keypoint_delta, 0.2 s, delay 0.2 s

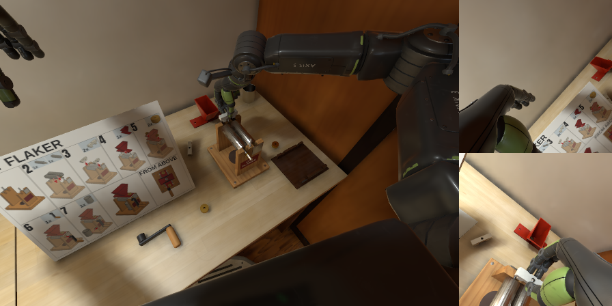R -5 429 451, 10 98 -15, -51 18 84, 9, tips 15 36 124, 24 60 125, 6 60 125, -10 43 56, -22 42 51. L -295 167 257, 0 100 0, 29 0 -96, 96, tips 15 12 123, 21 -106 124, 4 -106 125, -13 -107 122, -28 -104 102. Base. Head -17 55. Camera 1417, 0 82 57, 100 0 0

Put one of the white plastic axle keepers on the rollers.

R501511500494502508504498492t502515494i498492497m500492496r500499500l500500500 L500500500 B500500500
